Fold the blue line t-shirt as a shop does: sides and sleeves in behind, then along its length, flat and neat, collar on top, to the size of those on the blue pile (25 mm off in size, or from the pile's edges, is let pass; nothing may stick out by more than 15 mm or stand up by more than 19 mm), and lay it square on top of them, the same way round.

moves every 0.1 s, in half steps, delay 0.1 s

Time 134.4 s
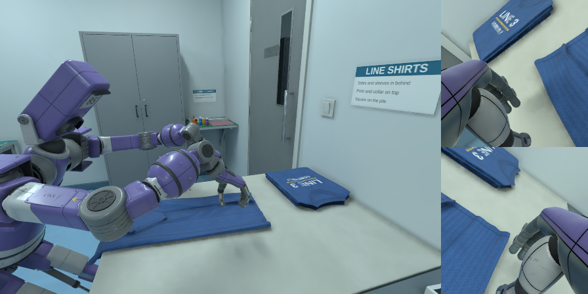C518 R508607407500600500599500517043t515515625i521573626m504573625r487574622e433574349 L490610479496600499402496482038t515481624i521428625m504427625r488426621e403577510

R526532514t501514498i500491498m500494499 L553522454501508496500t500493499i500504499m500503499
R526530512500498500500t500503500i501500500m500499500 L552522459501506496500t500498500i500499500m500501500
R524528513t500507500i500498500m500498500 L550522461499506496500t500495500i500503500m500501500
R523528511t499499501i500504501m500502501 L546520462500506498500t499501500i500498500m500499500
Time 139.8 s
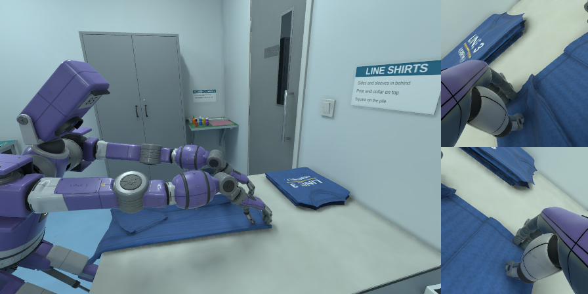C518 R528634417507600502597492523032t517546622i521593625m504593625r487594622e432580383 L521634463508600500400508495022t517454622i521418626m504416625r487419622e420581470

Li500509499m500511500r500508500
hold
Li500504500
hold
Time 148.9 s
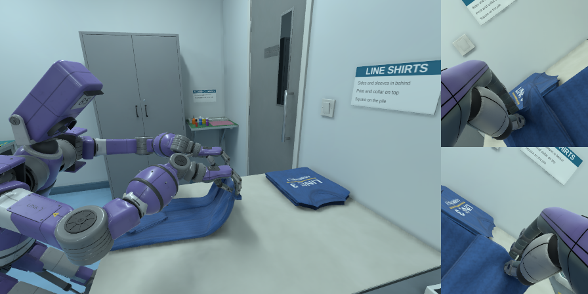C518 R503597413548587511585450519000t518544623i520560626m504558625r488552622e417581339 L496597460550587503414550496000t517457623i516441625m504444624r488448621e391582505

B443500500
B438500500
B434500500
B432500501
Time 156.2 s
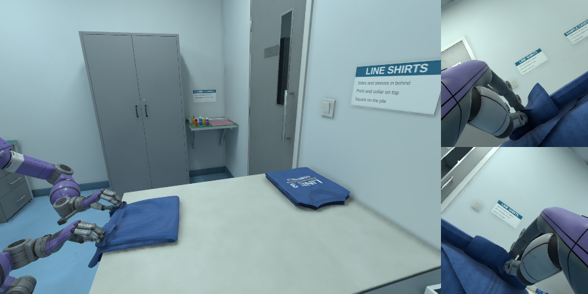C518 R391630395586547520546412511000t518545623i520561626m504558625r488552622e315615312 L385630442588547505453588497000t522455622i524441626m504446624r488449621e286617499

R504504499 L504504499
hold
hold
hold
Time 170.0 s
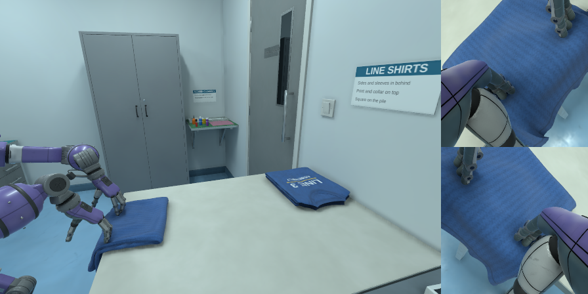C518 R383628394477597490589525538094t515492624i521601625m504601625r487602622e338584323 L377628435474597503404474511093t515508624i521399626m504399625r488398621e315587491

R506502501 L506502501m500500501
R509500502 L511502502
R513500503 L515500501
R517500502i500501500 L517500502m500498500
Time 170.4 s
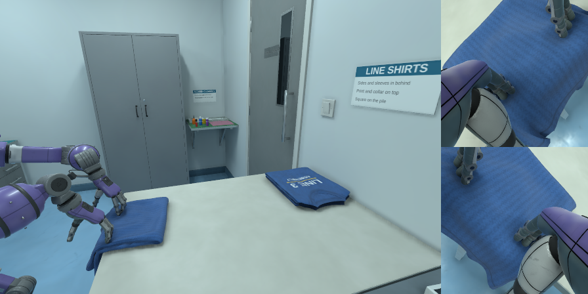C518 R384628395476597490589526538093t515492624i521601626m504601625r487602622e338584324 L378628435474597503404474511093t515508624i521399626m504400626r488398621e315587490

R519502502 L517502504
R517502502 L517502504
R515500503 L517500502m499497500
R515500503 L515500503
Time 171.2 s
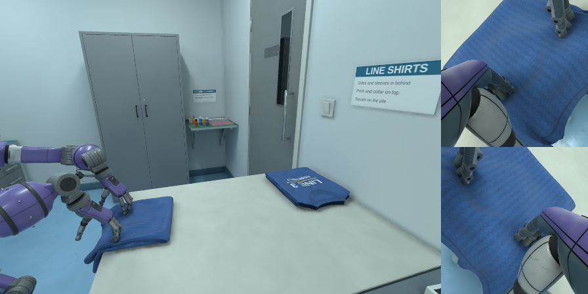C518 R391628395476597490589526538094t515492624i521601626m504601625r487602622e340583328 L385628436474597503404474511093t515508624i521399626m504399626r488398621e318586487

R511502502 L511502502
R509502502 L509502502
R506500501 L506502501
R504500501 L504500501
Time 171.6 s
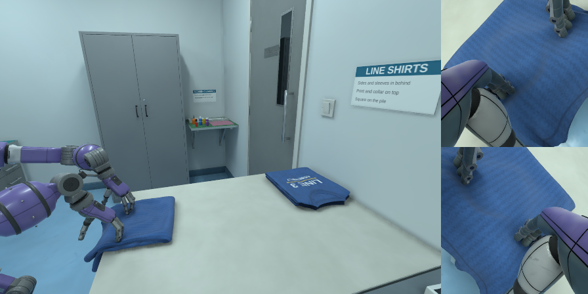C518 R393628396476597490589526538094t515492624i521601625m504601625r487602622e340583329 L386628437474597503404474511094t515508624i521399626m504398625r488398621e318586486

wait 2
Ri500501500 Lm499499501
hold
Rm499501500
Lm500499500
Lm500500499
Rm500501500
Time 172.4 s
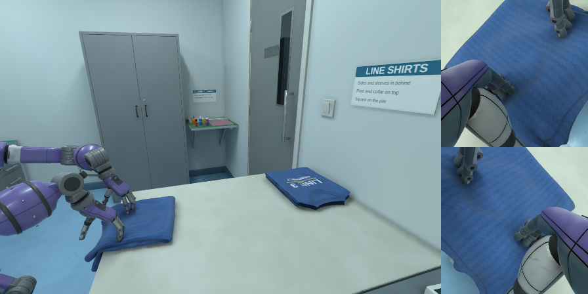C518 R393628396476597490589525538094t515492624i521602625m503601625r487602622e340583329 L387628437475597503404474511094t515508624i521399626m504399625r488398621e318586486

hold
Ri500500501
hold
Lm500500501
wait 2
L500502500
R502502500
R502504500m501500500 L502504500
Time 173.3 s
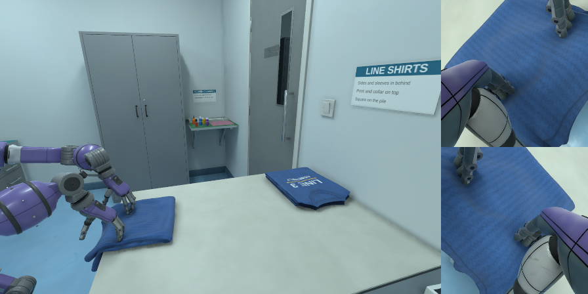C518 R393628396477597490589525538094t515492624i521601626m504601625r487602622e340583329 L387628437475597503404474511094t515508624i521399626m504399626r488398621e318586486

hold
hold
R502502500 L502504501
R504504501
Rm500501500 L504504501
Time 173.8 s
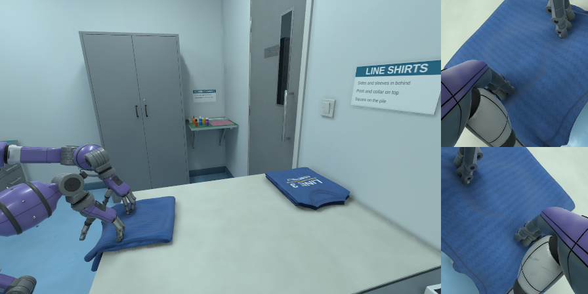C518 R393628396477597490589525538094t515492624i521601626m504601625r487602622e340583329 L387628437475597503404474511093t515508624i521399626m504400626r488398621e319586486

R507502502 L509502502m500498499
R513502501 L511502502
R515502503 L515502503
R515502503 L517502502m500497500
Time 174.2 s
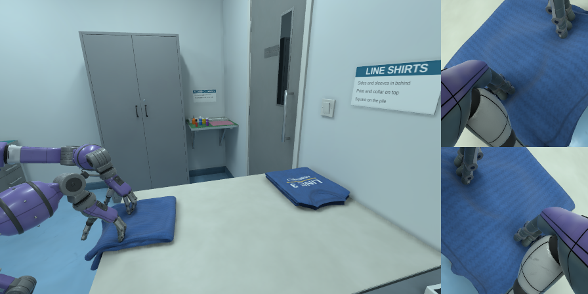C518 R395628396477597490589525538093t515492624i521601626m504601625r487602622e341583331 L389628437475597503404474511093t515508624i521399626m504400625r488398621e319586484

R515502503i499501499m499501500e505490511 L515502503e506490492
R515502503 L513502503m499497500
R515502501m499502500 L513502503
R513502501 L513502501m499497500
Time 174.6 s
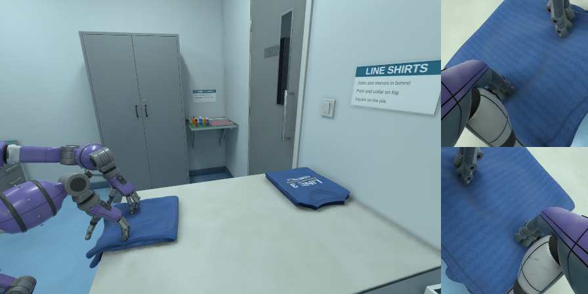C518 R398628397477597490589525538093t515492624i521600625m504601625r487602622e341582333 L392628437475597503404474511093t515508624i521399626m504400625r488398621e320584483

R511502502m500502500 L513502501i501500499
R509502502i500501500 L511502502m500496500
R509502502 L509502502
R509502502 L506502501i500499500
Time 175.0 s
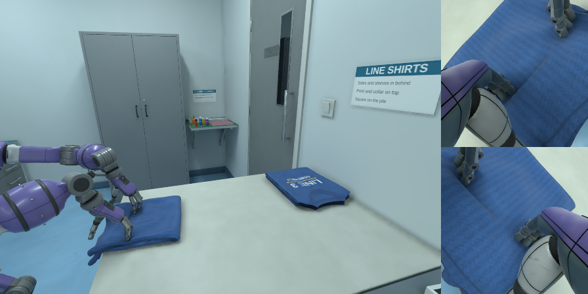C518 R400628397477597490589525538094t515492624i520601625m504601625r487602622e342582335 L394628438475597503404474511093t515508624i522399625m504399625r488398621e321584481

hold
Ri501501500
hold
hold
hold
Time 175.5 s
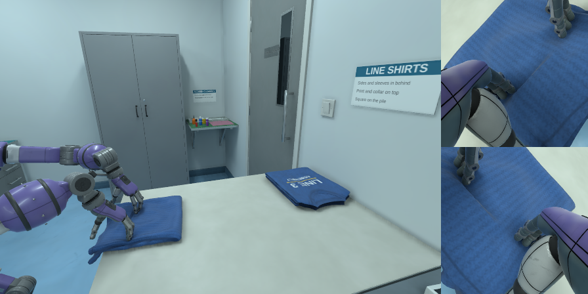C518 R401628397477597490589525538094t515492624i521601625m504601625r487602622e342582335 L395628438475597503404474511094t515508624i521398625m504399625r488398621e322584481

R502500500m501501499 L502502501
R500494500t500495499i500506498m501507499r500505500 L502496500t500504499i500496499m499491500r500495500
R500488500i500507498m500508500 L500488500500500500500m499490500
R500482500m500508500 L500482500t500504499m499491500
R500480500500500498500i500502500m500503500 L500480500500500498500m500495499
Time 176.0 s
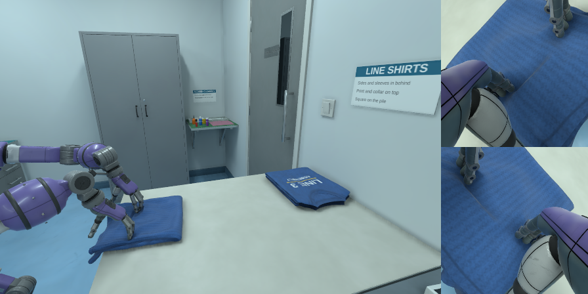C518 R401626397476597490589526538096t515488623i521608623m504609625r487607622e342581335 L395626438475597503404474511096t515511623i521395624m503390625r488394621e322583481

R500478500501500498500i500498501m500498500 L500478500m500499499
R500476498501500498500 L498476500500500498500m501504500
R500476498 L498476500500500498500
R498478500 L498478500500500498500m501504501
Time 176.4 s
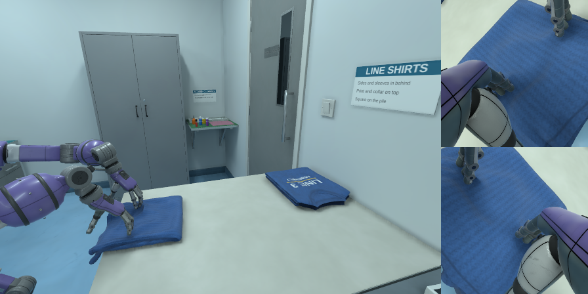C518 R401621397478597491589524538096t515487623i521606624m504607625r487607622e342579334 L395621438476597503404476511096t515512623i521395624m504392625r488393621e322581482

R498478500501500498500 L498478500500500498500m500502500
R498478500 L498478499500500498500
R498480499501500498500 L498480499500500498500
R496482499501500498500 L496482499499500496500
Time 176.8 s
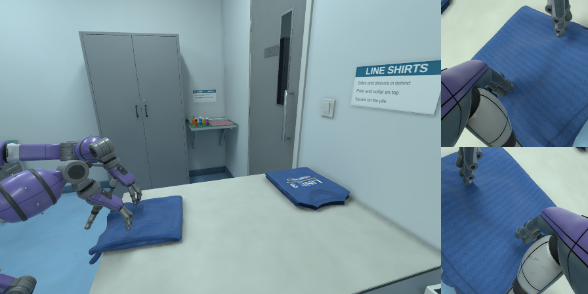C518 R400617397480598491590522539096t515487623i521606624m504607625r487607622e342577333 L394617438478597503403478512096t515512623i521395624m504394625r488393621e322579483

R494484499501500496500 L496484499499498494500
R491486498502502491500 L492486500500498490500
R486488495506506482500 L484488502500494482500
R478490493508508475500 L475490500500492475500
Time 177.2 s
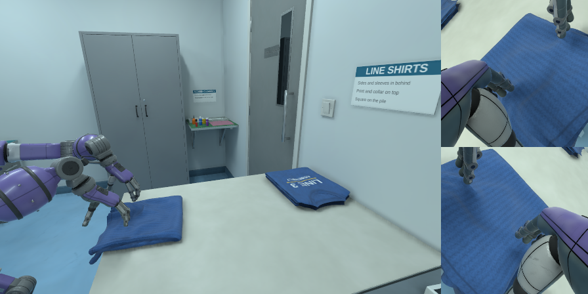C518 R399614396487599494592514537096t515487623i521606624m504607625r487607622e341577329 L393614438486599502401486509096t515512623i521395624m504394625r488393621e319580487

R465490490509510471500e478508442 L463490501499492471500e465510550
R455490486509510471500e475506440 L453492501499490469500
R449492486509510471500 L447492501499490469500
R445496485511510470500 L444494499499490469500
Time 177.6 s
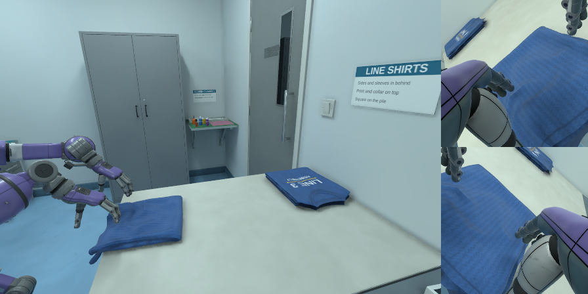C518 R391612394509600501595491530096t515487623i521606624m504607625r487607622e336579316 L384612438508600501400508502096t515512623i521395624m504394625r488393621e311583497

R447496486511508470500 L446496499498490467500
R448498488509508469500 L448500496500492467500
R454500491509508469500 L454502497501494469500
R461506493509506471500 L460504495501494469500e473520517
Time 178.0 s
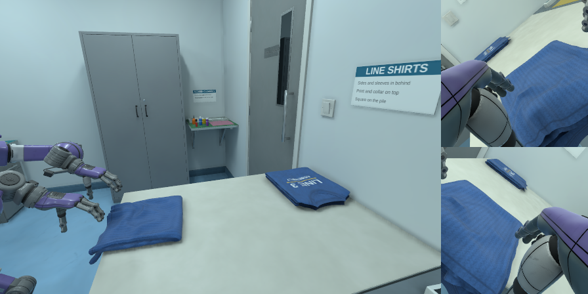C518 R381611392532595507592468523096t515487623i521606624m504607625r487607622e330584308 L374611437532595502405532496096t515512623i521395624m504394625r488393621e303588503

R466514494507502469500 L464512496501496469500
R466520494507500469500 L466520494501500469500
R468528495507500469500e473536482 L468528495503500468500
R470532495506500468500e472540486 L470532495502500467500
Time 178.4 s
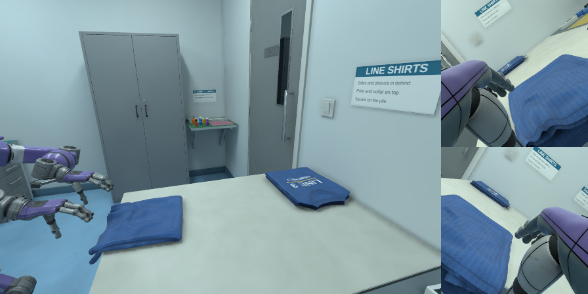C518 R375614390552585512582447519096t515487623i521606624m504607625r487607622e324591304 L368614437553585503416553495096t515512623i521395624m504394625r488393621e297595506

R472536496506500468500e471544491 L474536496502500467500
R474538496507500469500e469546493 L477540497503500468500
R481538497507500469500e470544497 L479538497503500468500
R485538497507500469500e473540498 L483536498503500468500
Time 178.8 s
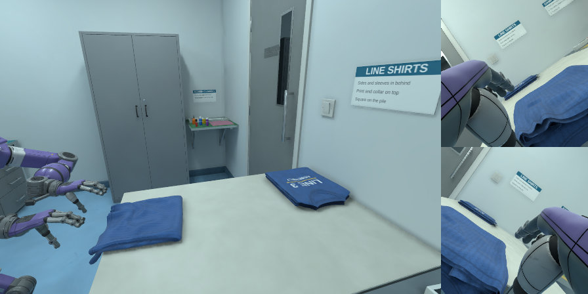C518 R370622390569570516568429516096t515487623i521606624m504607625r487607622e318601302 L363622436571570504430571496096t515512623i521395624m504394625r488393621e290604506

R489532498507500471500 L489532498502500473500
R492530500506500476500 L494532499502500475500
R496528499505500478500 L496528499501500477500
R496528499505500478500 L496528499501500479500
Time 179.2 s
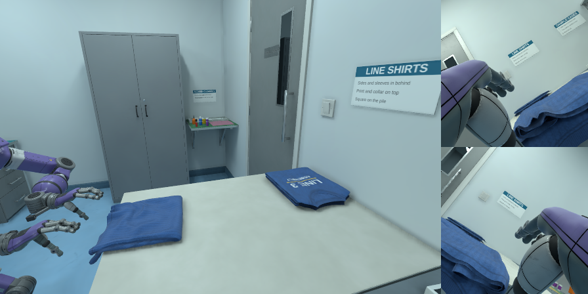C518 R368627390580557519555418513096t515487623i521606624m504607625r487607622e314606302 L362627436582557505443582497096t515512623i521395624m504394625r488393621e286609505

R496526499503500481500 L496526499502500481500
R496526499504500483500 L496526501502500481500e498516490
R498526499504500483500 L498526500502500481500
R498526500504500483500 L498524499502500481500
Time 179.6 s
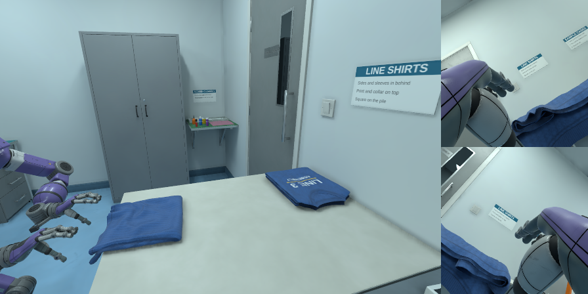C518 R368633389588543521542410510096t515487623i521606624m504607625r487607622e311613305 L361633436590542505458591498096t515512623i521395624m504394625r488393621e284615502

R498524500504500483500 L498524499500500484500
R498522500504500485500e502514516 L498522500501500485500
R500520500503500487500 L498520500501500485500
R500520500503500487500 L498520500501500485500
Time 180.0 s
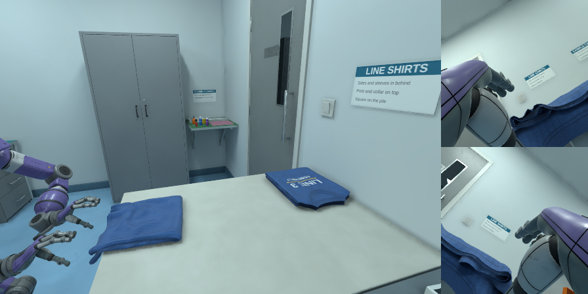C518 R367637390592532522532405507096t515487623i521606624m504607625r487607622e311615307 L361637435594533506467594498096t515512623i521395624m504394625r488393621e283618500

R500518500503500489500 L500518500501500487500
R498516499502500489500 L500516500500500490500
R500510500 L500512500
R500504500 L500504500
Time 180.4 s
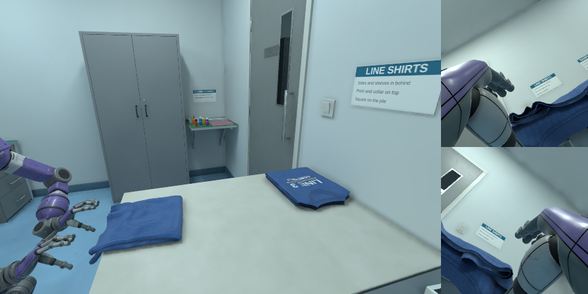C518 R367640390594524523524403506096t515487623i521606624m504607625r487607622e310618310 L361640436597524506476597498096t515512623i521395624m504394625r488393621e283621497

hold
L500500500502500500500
L500500500
hold
L502500500
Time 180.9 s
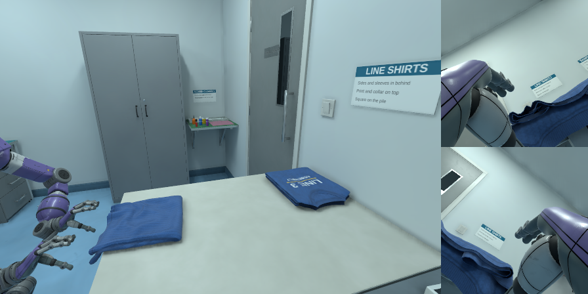C518 R367640390594524522524403506096t515487623i521606624m504607625r487607622e310619310 L361640435597524506476597499096t515512623i521395624m504394625r488393621e283621496

R506506501502500493500 L507506502499500494500
R513510503503500489500 L511510503499500488500
R517514504504500485500 L515516504502500483500
R519516503503500481500 L517516504502500481500
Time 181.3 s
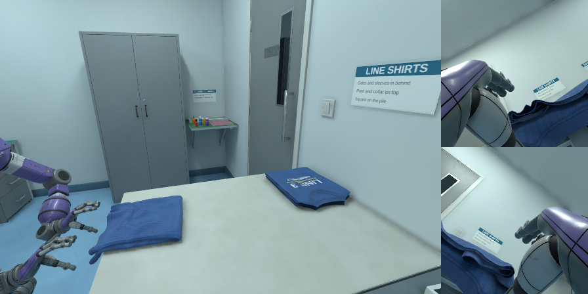C518 R370642390596517523516401504096t515487623i521606624m504607625r487607622e311621313 L363642436598516506484599499096t515512623i521395624m504394625r488393621e285623494

R521518503505500478500 L519518503501500479500
R523518503505502478500 L520518505501500477500
R521518503505502478500 L519516503501500477500
R519518503505500478500 L517516502501500477500
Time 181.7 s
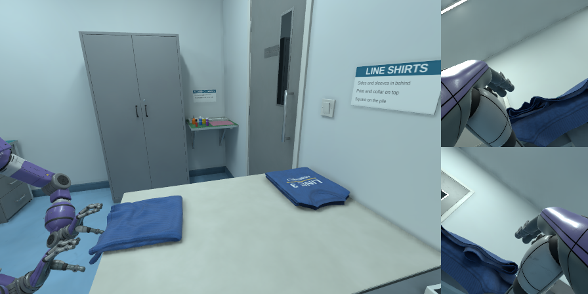C518 R375645391597500523500400500096t515487623i521606624m504607625r487607622e312625322 L367645437600500506500600500096t515512623i521395624m504394625r488393621e288626486

R519516502505500478500 L515516503503500477500
R519514502507500478500 L515516503503500477500
R519510503505500478500 L515510503501500479500
R520508505503500481500 L517506502500498482500
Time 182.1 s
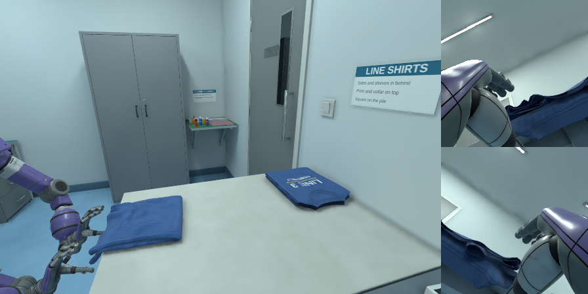C518 R378647391596483523483402496096t515487623i521606624m504607625r487607622e313629333 L370647437598483505517598501096t515512623i521395624m504394625r488393621e291630476

R524502504503500487500 L519504503501498485500
R525500502503500489500 L519500503502500489500
R525498502502502491500 L519498503500500492500
R524496504502502493500 L519496502500500492500
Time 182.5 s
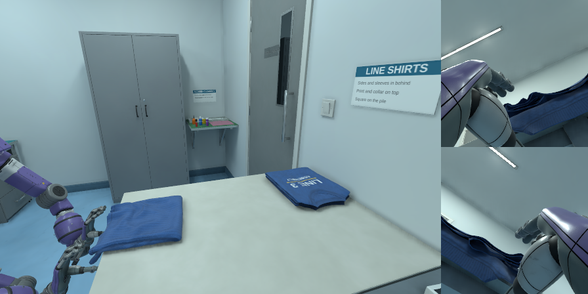C518 R383647392594473522474404494096t515487623i521606624m504607625r487607622e314631343 L374647438596474505526596502096t515512623i521395624m504394625r488393621e295631468

R523496503502500493500 L519494502500500492500
R519496502501500494500 L517494502501500494500
R511496502
hold
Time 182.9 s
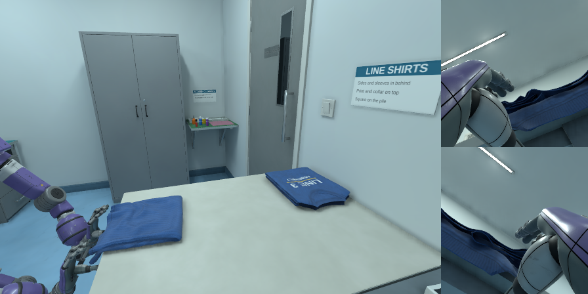C518 R387646392592469522470405493096t515487623i521606624m504607625r487607622e315630350 L377646438595469505531595502096t515512623i521395624m504394625r488393621e297631463

hold
hold
R500498500t500506501i500495501m500494500r500494500 L500498502t500495501i500510501m500506500r500507500
R500494500t500511501i500489501m500488500r500489500 L500494502t500489501i500516501m500512500r500512500
R498490500t500513501i500488501m500487500r500489500 L500490500t500487501i500515501m500512500r500513500
